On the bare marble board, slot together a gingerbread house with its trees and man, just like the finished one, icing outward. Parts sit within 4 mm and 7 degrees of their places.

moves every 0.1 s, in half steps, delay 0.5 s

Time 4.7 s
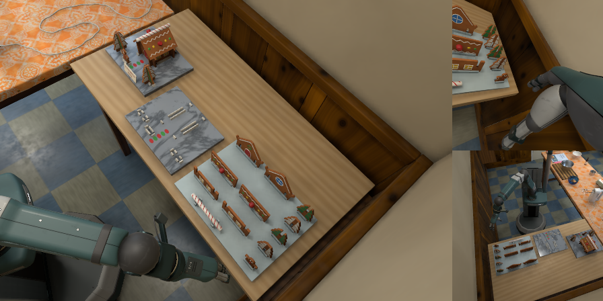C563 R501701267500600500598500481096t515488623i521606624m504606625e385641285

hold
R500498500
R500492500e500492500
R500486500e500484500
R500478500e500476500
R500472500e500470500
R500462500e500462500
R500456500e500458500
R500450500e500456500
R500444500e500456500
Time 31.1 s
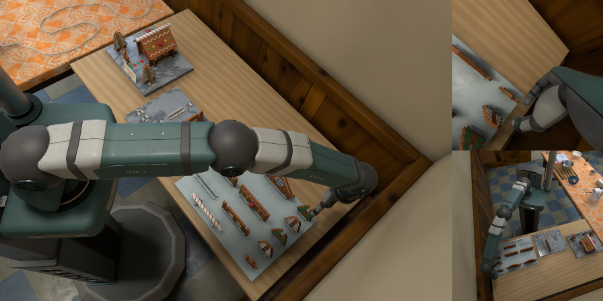C563 R588720312460584462567555551013t515519624i520549607m506544568e512622310

R501512503500498500500t500498500
R504524506500496500500
R504540506500496500500
R503546503
R498542499t501500500
R495530496
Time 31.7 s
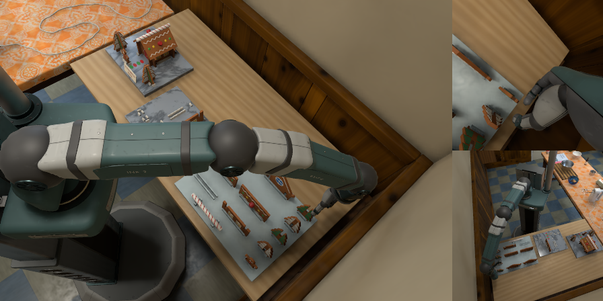C563 R588720312460584462567555551010t515522624i520549607m506544568e512622310

R497514497
hold
hold
Rt501500500
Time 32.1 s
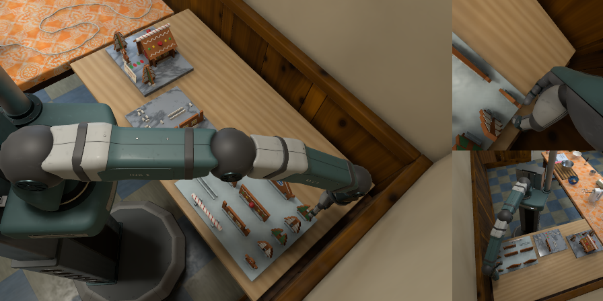C563 R588728313461583461565555552011t515520624i520549607m506544568e512630310

R500500500t500497500
Rt501505500
Rt501505500
hold
Rt501505500
Rt501505500
Rt501505500
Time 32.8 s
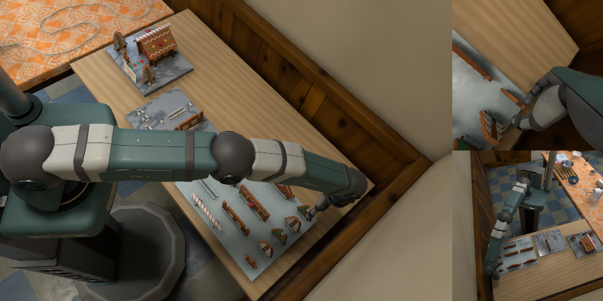C563 R588731312461584461565555552012t516519624i520549607m506544568e512632310

Rt501505500
Rt501505500
Rt501505500
Rt501505499
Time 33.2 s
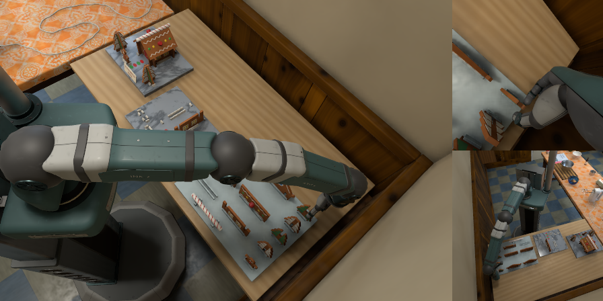C563 R588731312461584461565555552006t517526624i520549607m506544568e512632310

Rt501505499
Rt501505499
hold
R500496500
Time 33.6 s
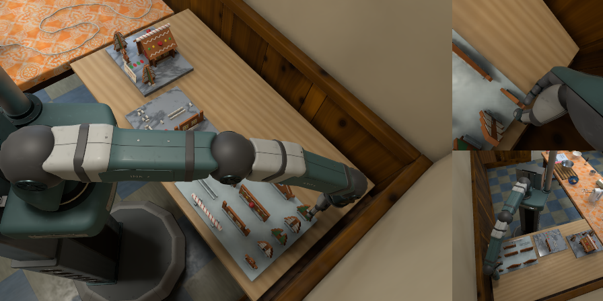C563 R588731312461584461565555552000t519532624i520549607m506544568e512632310

R500488500
R500468500
R497446501
R487418505500502500500
R470404513
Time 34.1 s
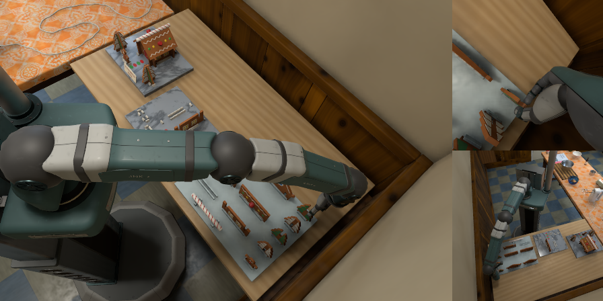C563 R588731312461584461565555552000t519535624i519550607m506544568e512632310

R438414528500506500500
R407436541502510501500
R383460550502512501500
R374478555502512501500
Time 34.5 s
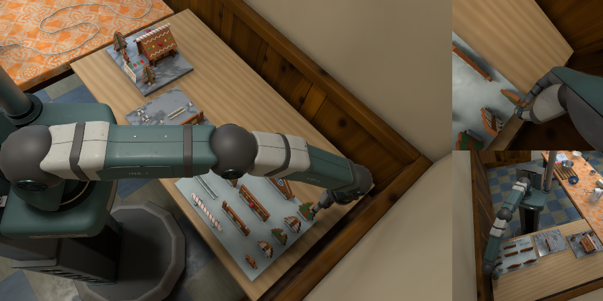C563 R588725312461584461566555552000t519535624i519550607m506544568e512626310

R369490557502512501500
R369498557502510501500
R369500557502508501500
R368502559502506501500
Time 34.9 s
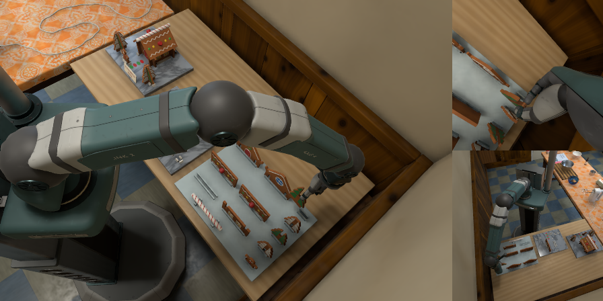C563 R573707319460584464569554549000t519535624i519550607m506544568e506599313

R368502559502504501500
R368502559502502501500
R368500559502498501500
R367502561504496502500
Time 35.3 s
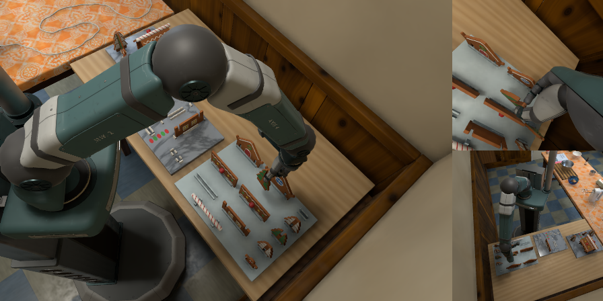C563 R549705329458585468572552545000t519535624i519550607m506544568e495579318

R369502562504492502500
R372508561504490502500
R385526555504488502500
R403550548502488501500
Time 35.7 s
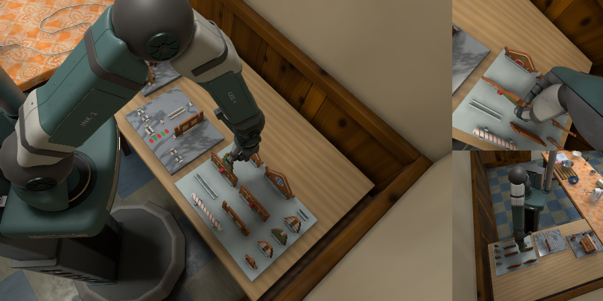C563 R518705343458586471574551545000t519535624i519550607m506544568e483569325

R436572533502492501500
R463580521502496501500
R483566510500498500500
R494544504
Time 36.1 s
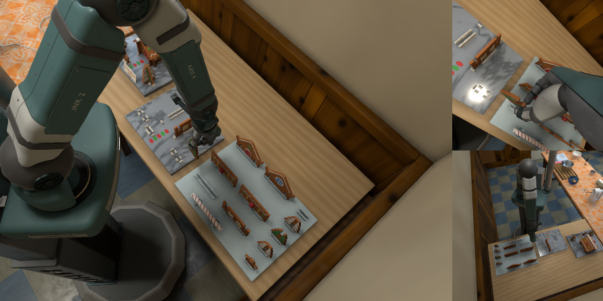C563 R492707355460587471571550551000t519535624i519550607m506544568e472563334

R497522501
R499508502500500500500
hold
hold
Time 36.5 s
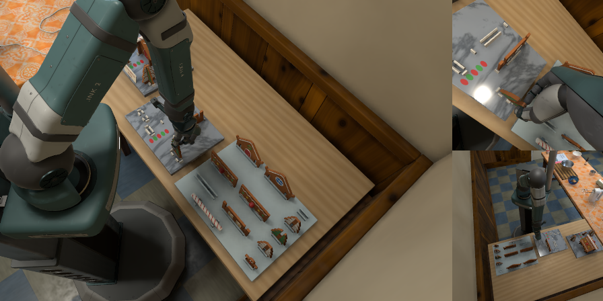C563 R480721360461587470567550555000t519535624i519550607m506544568e474572348

R499504502502494496500
R498508504504490495500
R498516504504490495500
R498520504
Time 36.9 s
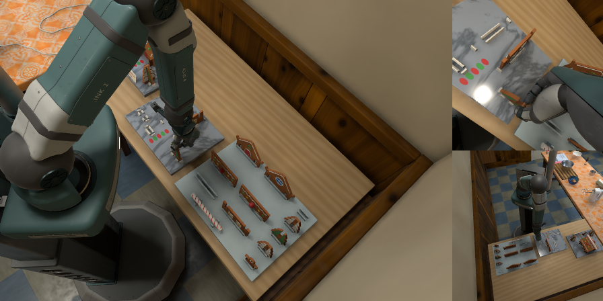C563 R480725361461587469567550555000t519535624i519550607m506544568e476577351

R499518502
R497512501500500500500
hold
R500502500
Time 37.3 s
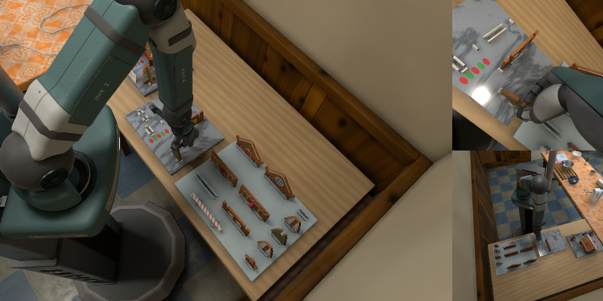C563 R479726361464588469566547559000t519535624i519550607m506544568e476578352

hold
hold
Rt500498501
Rt500498500
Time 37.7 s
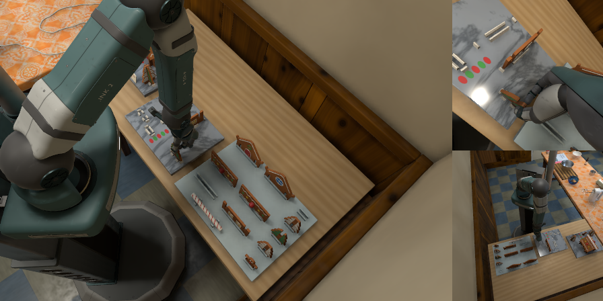C563 R479730362465588469565547560000t520535624i519550607m506544568e478582354

Rt500498500
Rt500498500
Rt500498500
Rt500498500
Rt500497500
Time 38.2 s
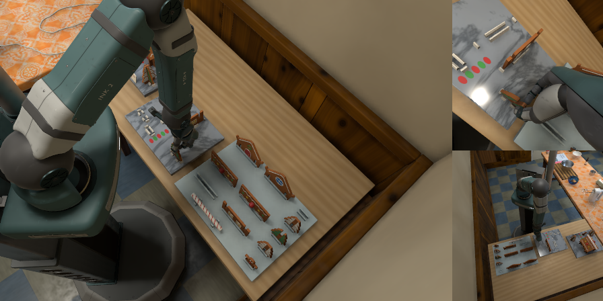C563 R479730362465588469565547560000t520534625i520550607m506544568e478582354

Rt500497500
Rt500497501
Rt500497501
Rt500497500
Rt500498500
R500498500t496482499
R502488501t496481499
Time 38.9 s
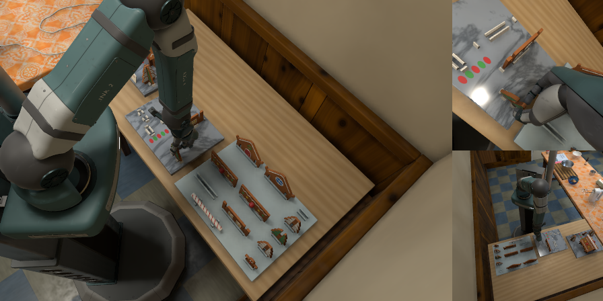C563 R479730362465588469565547560001t519530625i520549607m506544568e478582354

R504474502
R507452499
R515438489499502502500
R551452467497510501500
R592476443495516502500
R616494428494516504500
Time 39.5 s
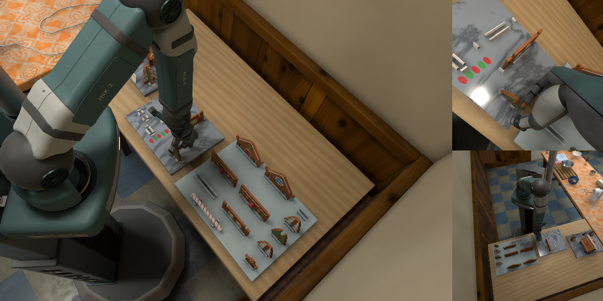C563 R479729362465588469565547560017t517515625i520549607m506544568e477581354

R622498424494514504500
R621498421494510504500t500501500
R621498421495508502500
R623500422497504503500
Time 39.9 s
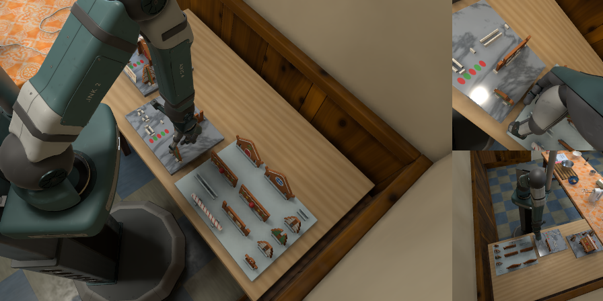C563 R482719360465588469566547559024t516508624i520549607m506544568e475572346

R622500424496502505500
R620500423496500505500
R619500425498498504500
R621500426498494504500
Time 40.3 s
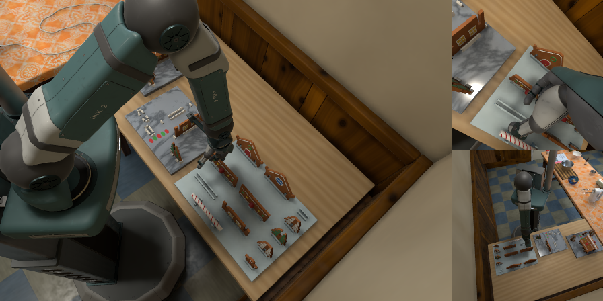C563 R508717344459586469571551548024t516508624i520549607m506544568e486574332

R618500427498492504500
R618500428498492504500
R615500429498490504500
R603502437498490504500
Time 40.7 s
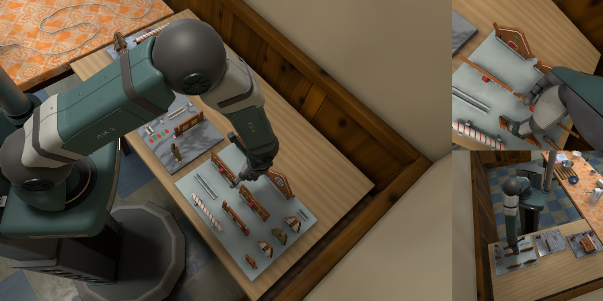C563 R533717329455583468570555545023t516508624i520549607m506544568e495581320

R583506448499492502500
R553514468500494500500
R526520485
R508516497
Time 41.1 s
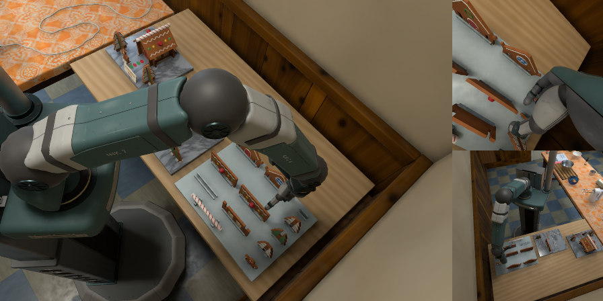C563 R558717313453581465566558547023t516508624i520549607m506544568e504593311

R502506501
hold
hold
hold
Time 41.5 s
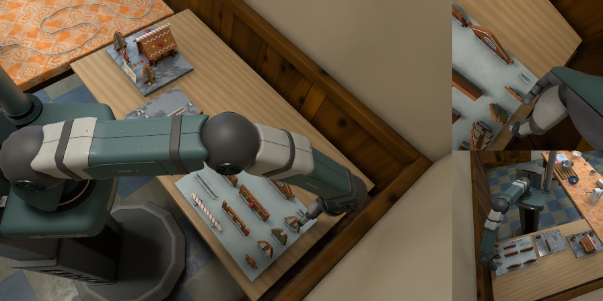C563 R575719302453580462562560551023t515508624i520549607m506544568e510610305

Rt500496500
Rt500511500
Rt500514500
Rt500514500
hold
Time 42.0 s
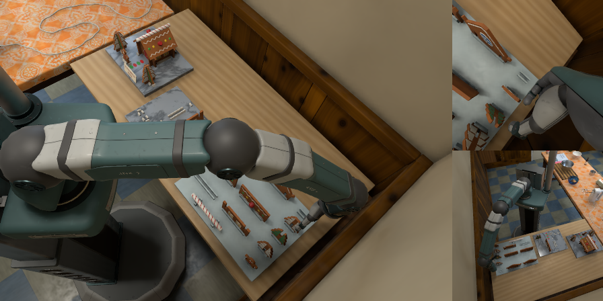C563 R576721302454580462562560551023t516508624i520549607m506544568e511612305

hold
hold
hold
hold
R503512503t500498500
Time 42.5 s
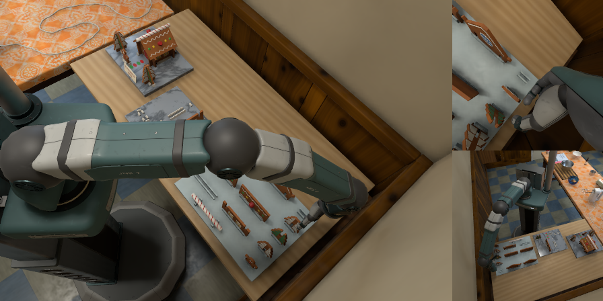C563 R576721302454580462562560551011t516521624i520549607m506544568e511612305

R505524504500498500500
R505538504
R503546503t501499500
R500542500
R500530500
R500516500
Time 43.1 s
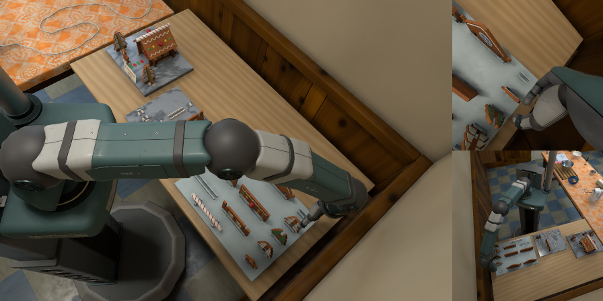C563 R576722302454580462562560551010t515522624i520549607m506544568e511613305

Rt501500500
hold
hold
Rt501499500
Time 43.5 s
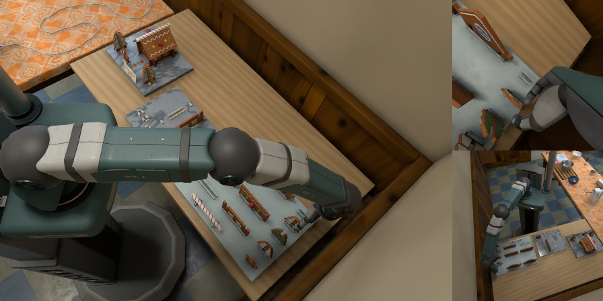C563 R577730303454580461561560551011t516520624i520549607m506544568e512621305

Rt501505500
hold
Rt501505500
Rt501505500
Rt501505500
Rt501505500
Rt501505500
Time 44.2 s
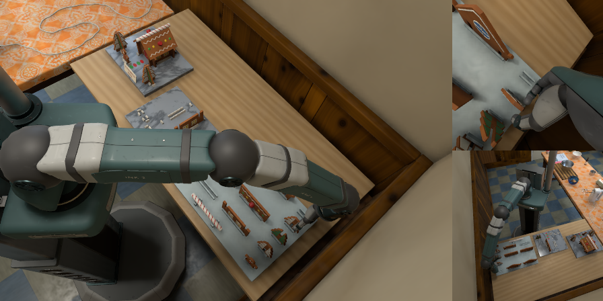C563 R577732303454580461561560551011t517520624i520549607m506544568e512623305

Rt501505499
Rt500505499
Rt500505499
Rt501505499
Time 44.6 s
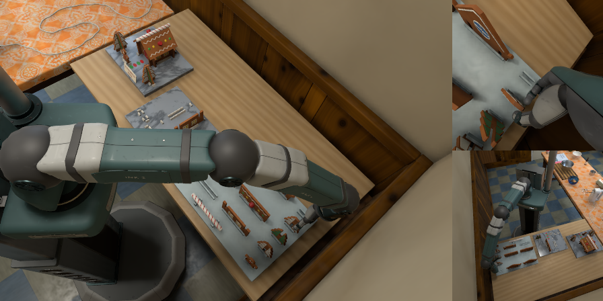C563 R577732303454580461561560551005t519527624i520549607m506544568e512623305

Rt501505499
R500494500
R500486500
R502468501
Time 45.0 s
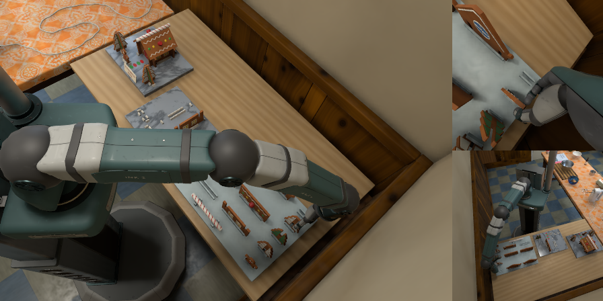C563 R577732303454580461561560551000t520533624i520549607m506544568e512623305

R499448502
R485422511500494500500
R464408524499488502500
R433420545499478502500
